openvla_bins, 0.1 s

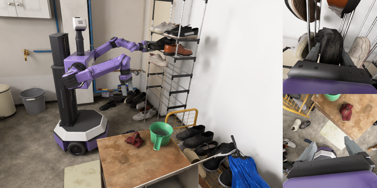R -92 -19 1169, 9 93 35, -33 36 -87, 91. L 118 -440 1564, 92 -15 36, -3 90 44, 60. Base. Camera 1277, 6 -90 -43

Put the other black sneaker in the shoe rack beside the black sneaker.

128 128 128 128 128 128 248 137 129 132 128 128 128 139 128 128 128
